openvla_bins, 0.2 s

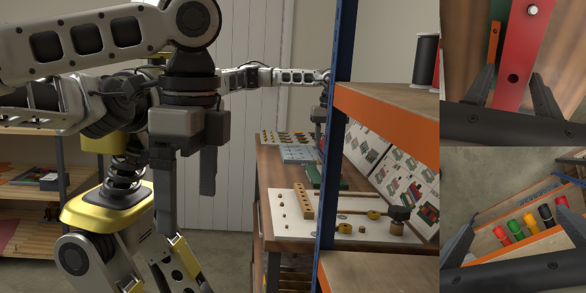R -36 68 462, -2 97 24, 33 -22 92, 110. L 341 -6 1221, -2 97 24, -100 -4 7, 48. Base. Camera 399, 2 -97 -24

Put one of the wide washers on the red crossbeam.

128 128 128 128 128 128 255 128 121 126 128 128 128 111 128 128 128
